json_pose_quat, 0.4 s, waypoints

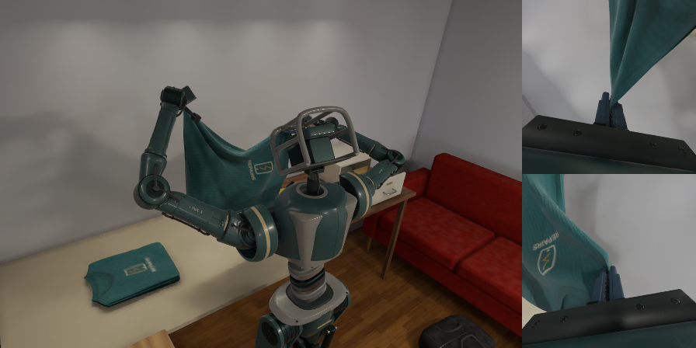R 505 -267 1371, 80 53 -29, 46 -23 86, 4. L 507 226 1562, 81 -47 -35, 24 81 -53, 2. Base. Camera -682 723 1944, 72 -52 -46, -57 -82 5
{"right": {"position": [0.505, -0.267, 1.371], "rotation": [0.154, 0.533, 0.599, 0.578], "gripper": 0.004}, "left": {"position": [0.507, 0.226, 1.562], "rotation": [0.481, -0.030, 0.822, -0.303], "gripper": 0.002}, "base": [0.000, 0.000, 0.000]}

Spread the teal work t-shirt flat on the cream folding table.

{"right": {"position": [0.513, -0.300, 1.448], "rotation": [0.239, 0.531, 0.645, 0.495], "gripper": 0.000}, "left": {"position": [0.514, 0.254, 1.531], "rotation": [0.472, -0.041, 0.839, -0.267], "gripper": 0.000}}
